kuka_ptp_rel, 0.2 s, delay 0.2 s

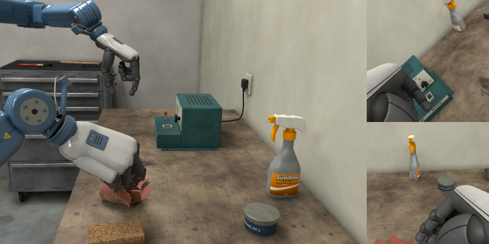R joints 13 22 -22 128 21 -79 62, 654 -79 90, 13 56 -82, 97 -24 -1, 0, tips 21 56 177, 34 72 178, 9 76 178, -15 61 79, -31 59 72. L joints 56 82 -57 135 57 -67 52, 587 369 195, 1 -1 -100, -100 9 -1, 26, tips 21 -33 176, 21 -99 178, 9 -62 105, -14 -57 94, -31 -56 85. Torso joints 467. Camera 762 -856 469, 3 95 -30, 100 -2 4

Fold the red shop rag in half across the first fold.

R: PTP_REL {A1 -0.61, A2 0.46, A3 0.50, A4 -0.45, A5 1.08, A6 1.54, A7 -0.78}
L: GRIP(26.4)
